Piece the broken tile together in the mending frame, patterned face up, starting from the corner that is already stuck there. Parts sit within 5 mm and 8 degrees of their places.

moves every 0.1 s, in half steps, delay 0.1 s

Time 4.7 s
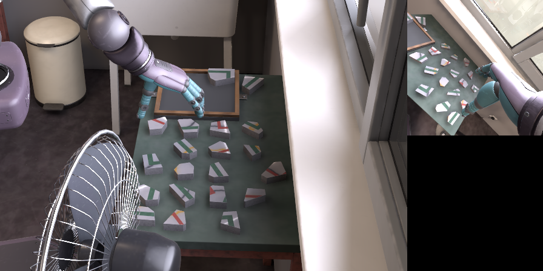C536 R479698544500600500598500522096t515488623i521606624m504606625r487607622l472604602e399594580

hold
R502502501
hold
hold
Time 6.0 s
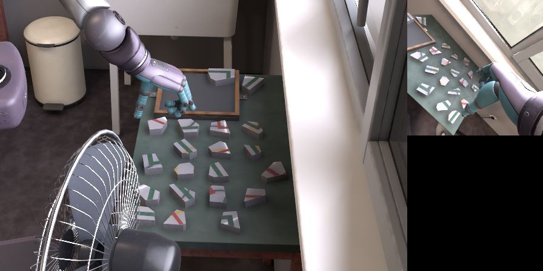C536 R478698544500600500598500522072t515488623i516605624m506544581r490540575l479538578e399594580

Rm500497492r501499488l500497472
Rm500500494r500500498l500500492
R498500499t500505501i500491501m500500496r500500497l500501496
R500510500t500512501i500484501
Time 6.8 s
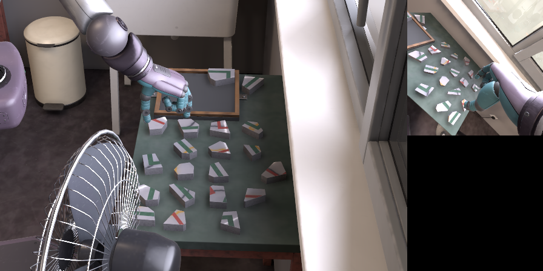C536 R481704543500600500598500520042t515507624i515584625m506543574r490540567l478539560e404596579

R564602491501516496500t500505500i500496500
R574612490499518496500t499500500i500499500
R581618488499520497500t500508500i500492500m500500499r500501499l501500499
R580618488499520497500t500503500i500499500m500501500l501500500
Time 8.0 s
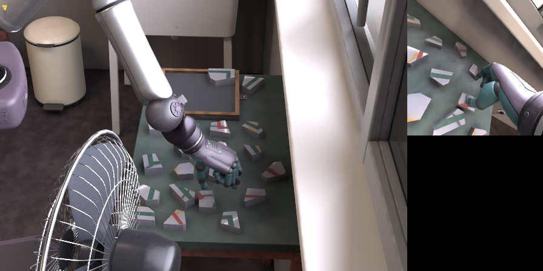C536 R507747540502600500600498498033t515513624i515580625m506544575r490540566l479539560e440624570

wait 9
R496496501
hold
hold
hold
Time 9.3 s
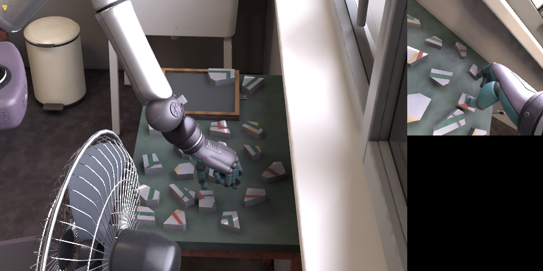C536 R507746540503600500600497498033t515513624i515580625m506544575r490540566l479539560e440623570

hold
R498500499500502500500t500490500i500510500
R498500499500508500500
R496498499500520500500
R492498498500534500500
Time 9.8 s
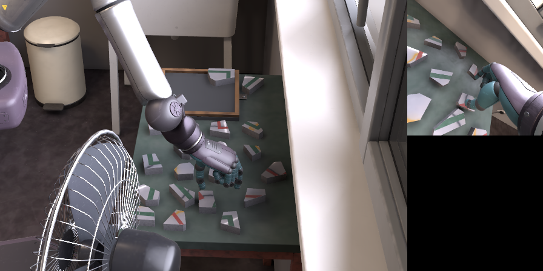C536 R507747540502600500600498493047t515504624i515590625m506544575r490540566l479539560e440623571

R489498496500554500500
R487498496499570502500
R487498496499582502500
R485498495499588502500
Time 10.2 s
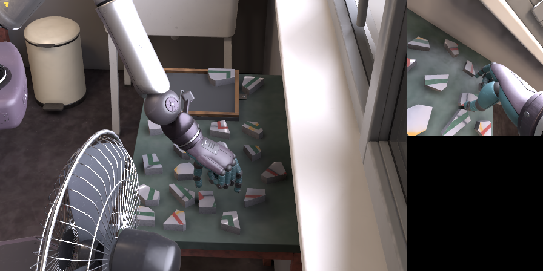C536 R505746539502600499591498459048t515503624i515590625m506544575r490540566l479539560e441623581

R483500495500592500500
R483498495500592500500
R485498495500594500500e510532574
R485498493500592500500
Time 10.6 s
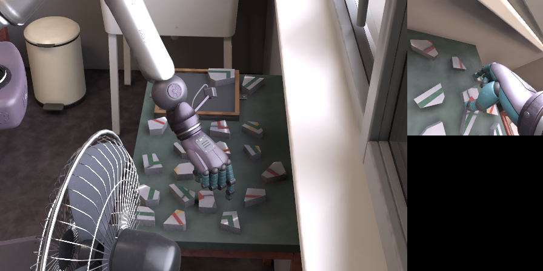C536 R503746538501600499563499422048t515503624i515590625m506544575r490540566l479539560e442627598

R485500493499590502500
R485500493497584501500
R489500496499572502500
R490500497500558500500
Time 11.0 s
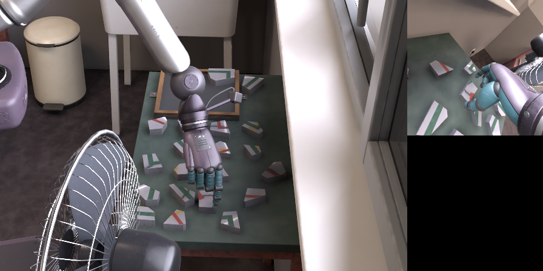C536 R501746537500600499517499401048t515503624i515590625m506544575r490540566l479539560e444633603

R493498496500538500500
R493498496500522500500
R497498497500510500500
hold
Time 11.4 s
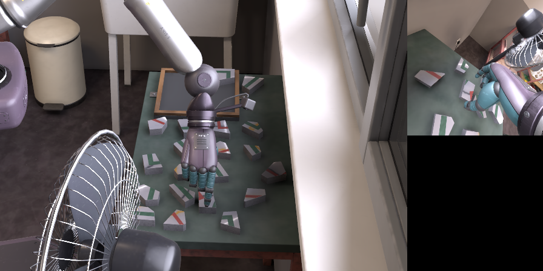C536 R500746536500600499494499400048t515503624i515590625m506544575r490540566l479539560e446635603

hold
hold
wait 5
R498502499
R497506501
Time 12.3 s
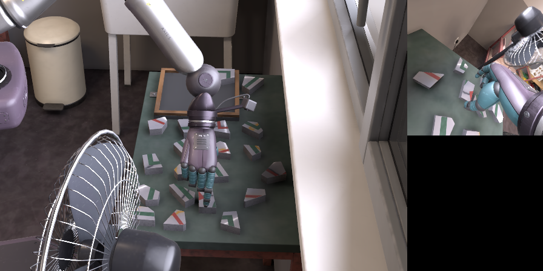C536 R500746536500600499493499400048t515503624i515590625m506544575r490540566l479539560e446635603

R497510501
R497512501
R498514499
R498514499
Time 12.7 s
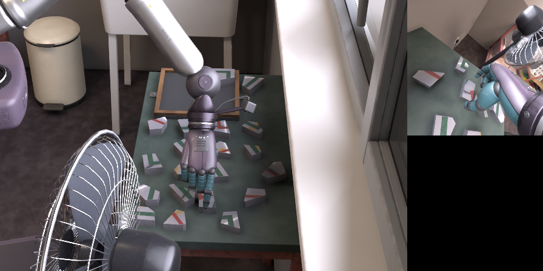C536 R500748537500600499493499400048t515503624i515590625m506544575r490540566l479539560e446637603

R498514499
R498514499
R498514499
R498514499
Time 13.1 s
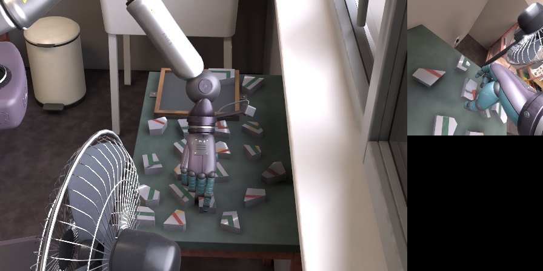C536 R500751537500600499493499400048t515503624i515590625m506544575r490540566l479539560e447638604

R498514499
R498514499
R498514499
R498512499
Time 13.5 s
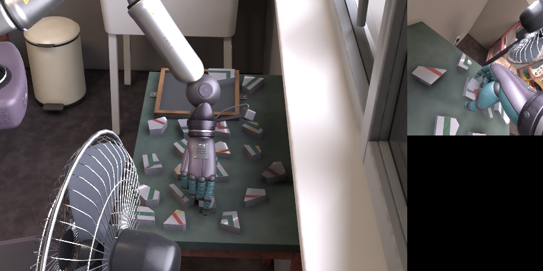C536 R500754537500600499493499400048t515503624i515590625m506544575r490540566l479539560e448640604

R498512499
R498514499
R498514499
R498514499
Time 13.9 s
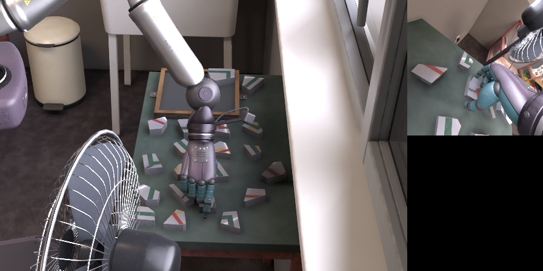C536 R500756537500600499493499400049t515503624i515590625m506544575r490540566l479539560e449642604

R498498499
R498498499
hold
hold
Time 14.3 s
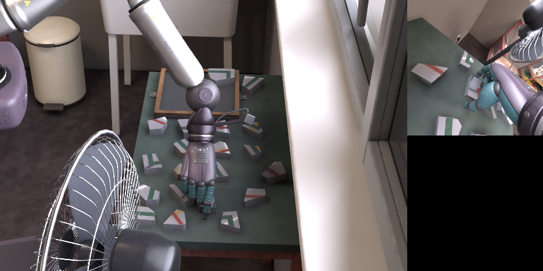C536 R500756537500600499493499400049t515503624i515590625m506544575r490540566l479539560e449642603

hold
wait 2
R498492499
R498488499
R501484498
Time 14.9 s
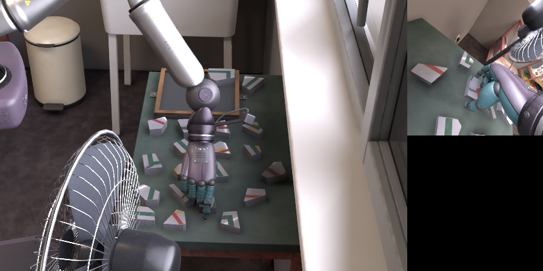C536 R500755537500600499493499400048t515503624i515590625m506544575r490540566l479539560e449641604

R499488497
hold
R498496499
hold
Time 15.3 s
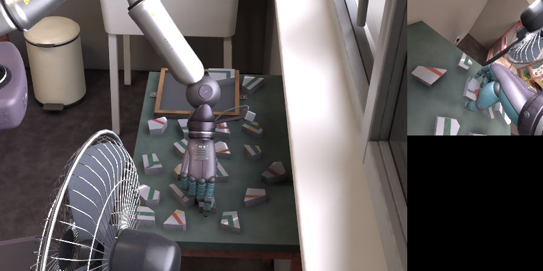C536 R500754536500600499493499400048t515503624i515590625m506544575r490540566l479539560e448641604

hold
Rt500512500i500488500
hold
Rt500511500i500489500
Rt500501500i500498500m500500499
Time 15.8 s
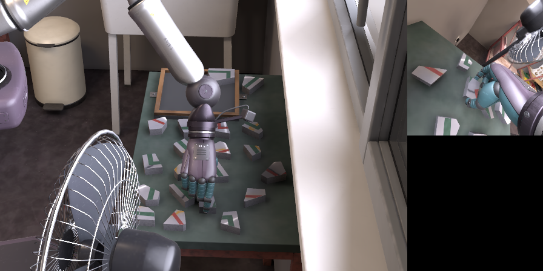C536 R500754536500600499493499400034t515513624i515579625m506544573r490540565l479539559e448640604

Rt501507499i501493499m500500497r500500498l500500498
Rt501514498i501486498r500500497
R498500499t501516498i501484498m500500497l500500497
Rt501518497i502482497m500500497r500500497
Rt501518497m500500497r500500497l501501498
Ri502482497m500500497r500500497l501501498
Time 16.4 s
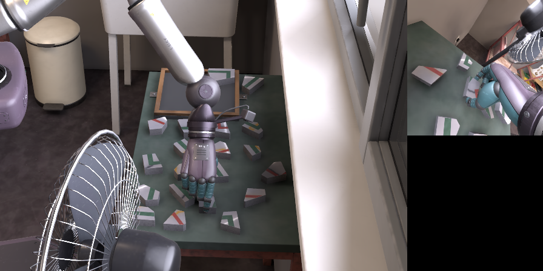C536 R500754536500600499493499400032t515514624i516579625m506544569r490540562l479539556e448641604

R498494499m500500497r500500497l500501498
R498486499
R498474499m500500497r499501497l500500498
R498460499
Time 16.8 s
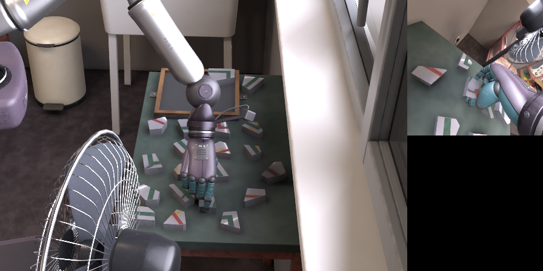C536 R500752536500600499493499400032t515514624i515579625m506544566r490541558l479540553e448639604

R498450508500496500500m500500497l500501498
R498446520500490500500
R497452547500480500500m500501498r500501499
R495466574500468500500
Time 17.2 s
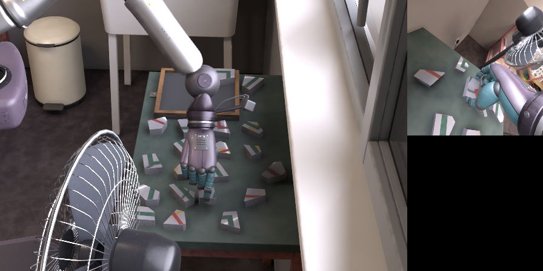C536 R500744539500600499498499400032t515514624i515579625m506544563r490541557l478541552e444633606

R496478606498456499500
R494490630498446499500r500502499
R494494645500440500500
R491500653500436500500
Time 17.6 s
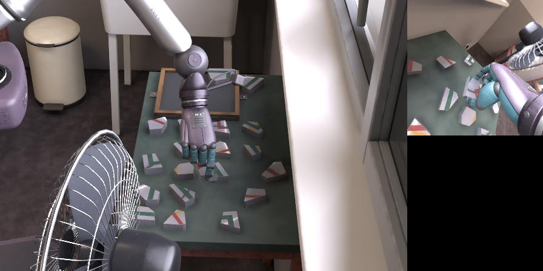C536 R499742556501600498522498402033t515514624i515579625m506545562r490543556l478541551e435627617

R491500654502436501500
R491500654502434501500e439480558
R493498655502436501500e442482551
R493498653500434500500e443486547
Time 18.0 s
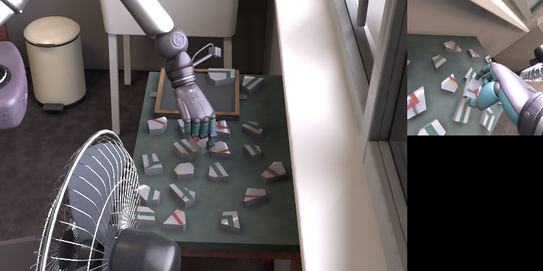C536 R497742585501600499560498420033t515514624i515579625m506545562r490543556l478541551e424624628

R493500655500436500500
R491500653500434500500
R491500653502436501500
R491498653502436501500
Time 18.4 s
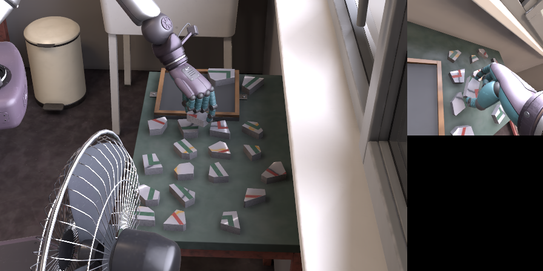C536 R496742612501600499586498448033t515514624i515578625m506545562r490543556l478541551e415623635

R493498653502436501500
R493500655500434500500
R494502651500436500500
R493506647503438499500
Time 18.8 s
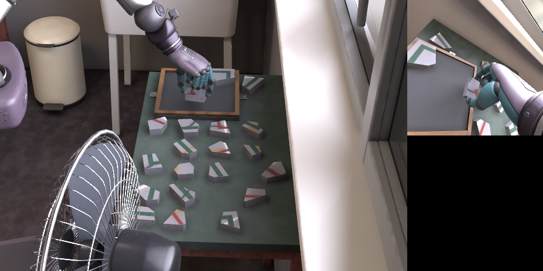C536 R495742635501600499598499479033t515514624i515579625m506545562r490543556l478541551e410622639

R492508630502444501500
R493508607502454501500
R497506577502466501500
R497504547503478499500
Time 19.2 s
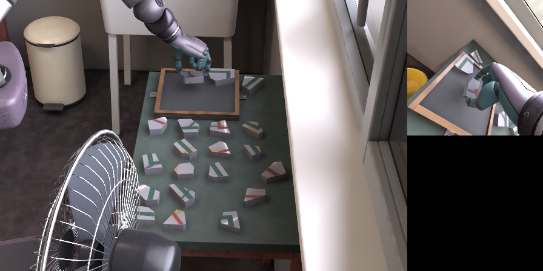C536 R494744656501600499599499510033t515514624i515579625m506545562r490543556l478541551e412624639

R499502523
R498500508
hold
hold
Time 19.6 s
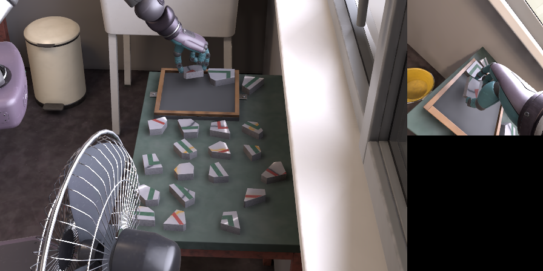C536 R493744661501600500598499517033t515514624i515578625m506545562r490543556l478541551e412624639

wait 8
R499498496
hold
hold
R501500496498500499500
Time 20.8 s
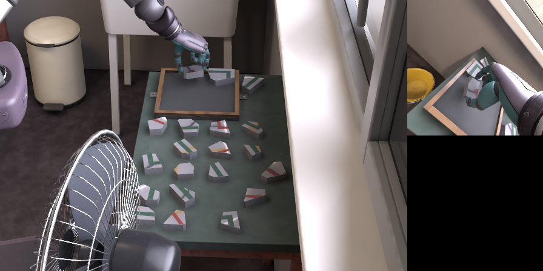C536 R493745661501600500598499517033t515514624i515579625m506545562r490543556l478541551e412624639

R504502495496500499500
R504506495
R501512496
R499514497
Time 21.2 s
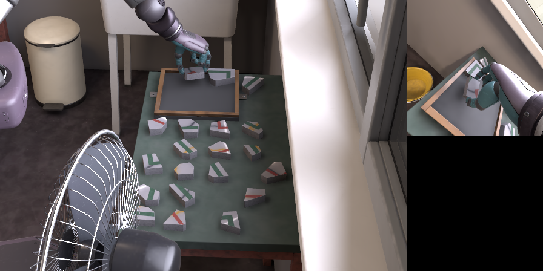C536 R494746660502600499598499517033t515514624i515579625m506545562r490543556l478541551e412626640

R499516497
R499516497
R499516497
R498514499
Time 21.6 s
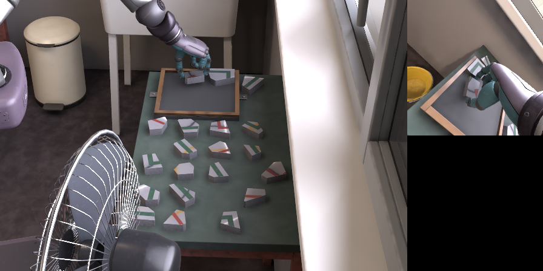C536 R494749660502600499598499517033t515514624i515579625m506545562r490543556l478541551e412628643

R499510497
R499508497
hold
R501502498
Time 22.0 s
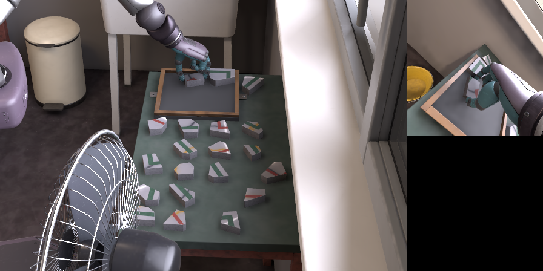C536 R494751660502600499598498517033t515514624i515578625m506545562r490543556l478541551e412630644

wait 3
Rt501513499i501486498
R497502497501500498500t500505500i500495500
R495500496503500490500t500499500i500501500
R491498495504500482500t500497500i500503500e420556581
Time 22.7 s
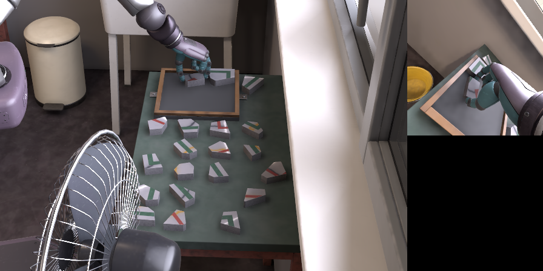C536 R494751660503600499598497517034t515513624i515580625m506545562r490543556l478541551e411631645

R491492495506500475500t500496500i500504500e396578597
R491486495506500475500i500503500e396584589
R495484494504500480500e430560555
Ri500501500m500499505r500499502l500499503
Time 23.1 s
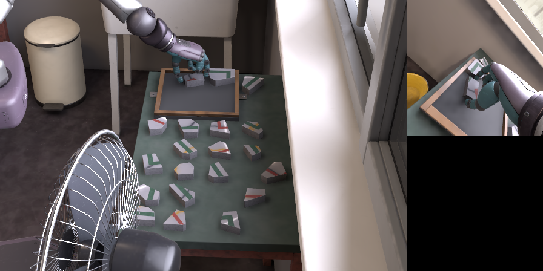C536 R493750660516599502597484517040t515509624i515583625m506545562r490543556l478541551e395643659

R501494496m500498507r500498506
R499498496m500498507r500498504
Rm500500506r500497504l501498503
Rm500501505r500498504l501498503
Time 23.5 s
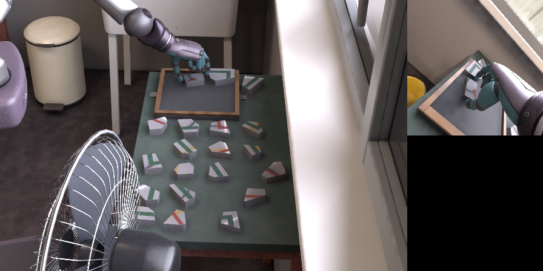C536 R494749659518598502597482517040t515509624i515584625m506543572r490540562l479539556e394644660

Rl501499503
hold
R503498499r500500502l500500502
R508498496
R514498496r500501501
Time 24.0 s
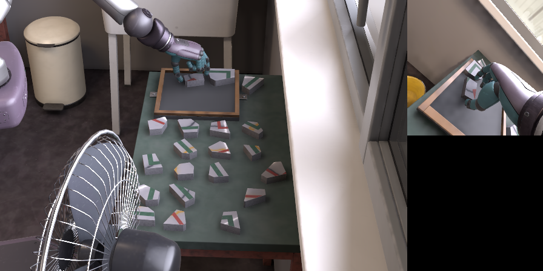C536 R494749659518598502597482517040t515509624i515584625m506544574r490539565l479539559e394644660

R519498500
R520498502t500501500
R520498504
R514498502
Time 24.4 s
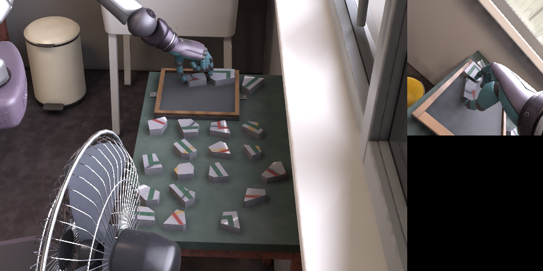C536 R497749659518598502597482517040t515508624i515584625m506544574r490540566l479539559e398644659

R510498501
Rt500502500
hold
hold
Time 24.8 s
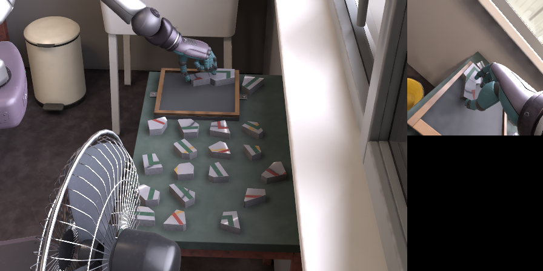C536 R499749660518598502597482517040t515509624i515584625m506544574r490540566l479539559e399644658

R497496497t500495500i500507500
R497492497t500490500i500510500
R496484499
R497478497t500495500
R496468492502498501500t500499500
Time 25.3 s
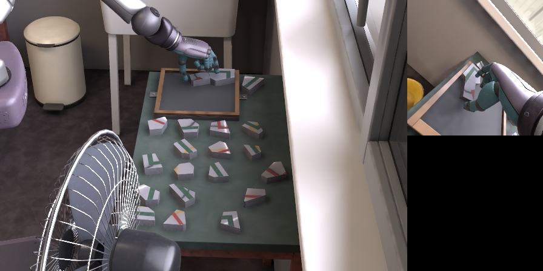C536 R499748660518598502597482517054t515500624i515593625m506544574r490540566l479539559e399642658

R497462484502494501500
R494462465502482501500
R493468441501470503500e527466469
R490480405504454508500e559470454
